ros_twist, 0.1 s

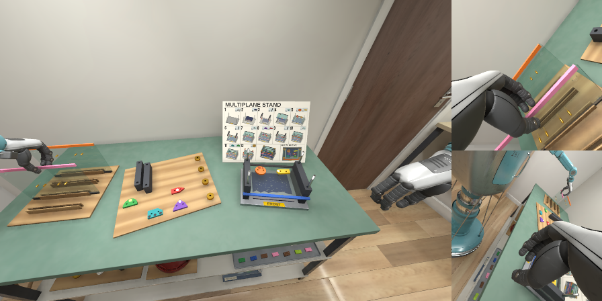R 383 -369 232, 0 0 -100, -3 100 0, 26, tips 16 26 125, 24 67 126, 6 68 126. L 483 661 178, -4 17 -98, -98 -19 0, 20, tips 15 -29 124, 24 -64 125, 6 -64 125. Base. Head 4 39. Camera 152 6 557, 77 6 -63, 7 -100 0

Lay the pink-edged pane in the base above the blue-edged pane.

right_twist: {linear: {x: 0.000, y: 0.000, z: 0.000}, angular: {x: 0.00, y: 0.00, z: 0.00}}
right_gripper: {position: 0.026}
right_thumb: {thumb_x: 0.000, thumb_y: 0.000, thumb_z: 0.000}
right_index: {index_x: 0.000, index_y: 0.000, index_z: 0.000}
right_middle: {middle_x: 0.000, middle_y: 0.000, middle_z: 0.000}
left_twist: {linear: {x: -0.009, y: 0.012, z: -0.032}, angular: {x: 0.00, y: 0.00, z: 0.00}}
left_gripper: {position: 0.020}
left_thumb: {thumb_x: 0.000, thumb_y: 0.000, thumb_z: 0.000}
left_index: {index_x: 0.000, index_y: 0.000, index_z: 0.000}
left_middle: {middle_x: 0.000, middle_y: 0.000, middle_z: 0.000}
cmd_vel: {linear: {x: 0.000, y: 0.000}, angular: {z: 0.00}}
head: {pan: 0.00, tilt: 0.00}
